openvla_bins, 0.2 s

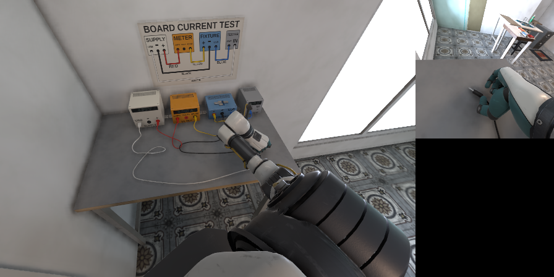R 244 34 859, 14 41 90, 90 33 -29, 12, tips 17 28 106, 17 66 108, 7 43 74, -10 40 66, -22 39 60. Base. Head -40 49. Camera 685, 0 -66 -75

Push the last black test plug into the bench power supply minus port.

127 127 135 129 135 137 32 128 128 128 128 128 128 128 128 128 128 128 128 128 128 128 128 128 128 128 128
